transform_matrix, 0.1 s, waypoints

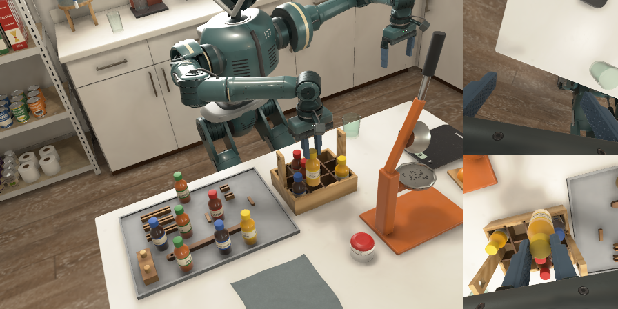R 549 -101 982, 0 0 -100, -16 -99 0, 25. L 345 443 999, 0 0 -100, 0 -100 0, 110. Base. Camera 1293 -668 1720, -73 32 -61, 50 85 -15
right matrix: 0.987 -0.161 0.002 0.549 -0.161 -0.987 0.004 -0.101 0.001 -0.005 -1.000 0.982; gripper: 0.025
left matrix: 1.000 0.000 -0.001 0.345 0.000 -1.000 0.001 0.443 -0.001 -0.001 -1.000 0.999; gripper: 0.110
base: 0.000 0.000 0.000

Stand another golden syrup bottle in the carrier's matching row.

right matrix: 0.986 -0.165 0.003 0.526 -0.165 -0.986 0.002 -0.055 0.003 -0.002 -1.000 0.993; gripper: 0.000
left matrix: 1.000 0.000 0.000 0.345 0.000 -1.000 0.000 0.443 0.000 0.000 -1.000 0.999
base: 0.000 0.000 0.001
